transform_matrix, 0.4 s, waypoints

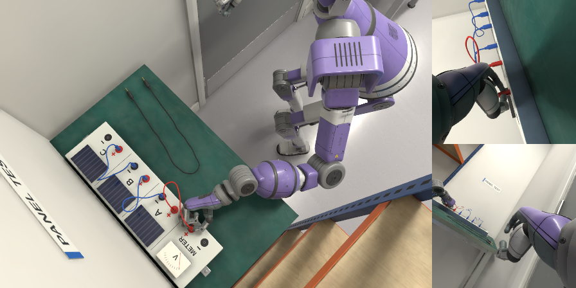R 418 -123 92, 55 61 -57, 38 42 82, 11, tips 18 29 106, 18 66 108, 6 44 74, -10 40 66. L 503 601 55, 27 88 -39, -96 26 -8, 0, tips 16 -35 107, 19 -55 109, 7 -46 63, -10 -43 56. Base. Camera 417 655 1123, 1 -29 -96, -100 -1 -1
right matrix: -0.741 0.382 0.552 0.418 0.671 0.422 0.609 -0.123 0.000 0.822 -0.570 0.092; gripper: 0.011; thumb: 0.018 0.029 0.106; index: 0.018 0.066 0.108; middle: 0.006 0.044 0.074; ring: -0.010 0.040 0.066
left matrix: -0.032 -0.961 0.274 0.503 -0.396 0.264 0.879 0.601 -0.918 -0.080 -0.389 0.055; gripper: 0.000; thumb: 0.016 -0.035 0.107; index: 0.019 -0.055 0.109; middle: 0.007 -0.046 0.063; ring: -0.010 -0.043 0.056
base: 0.000 0.000 0.000

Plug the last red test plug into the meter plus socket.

right matrix: -0.741 0.382 0.552 0.418 0.671 0.422 0.609 -0.123 0.000 0.822 -0.569 0.092; gripper: 0.012; thumb: 0.019 0.028 0.107; index: 0.017 0.066 0.108
left matrix: -0.031 -0.961 0.275 0.503 -0.396 0.265 0.879 0.601 -0.918 -0.082 -0.388 0.057; gripper: 0.007; thumb: 0.018 -0.030 0.108; index: 0.018 -0.064 0.108; middle: 0.007 -0.044 0.070; ring: -0.010 -0.040 0.065
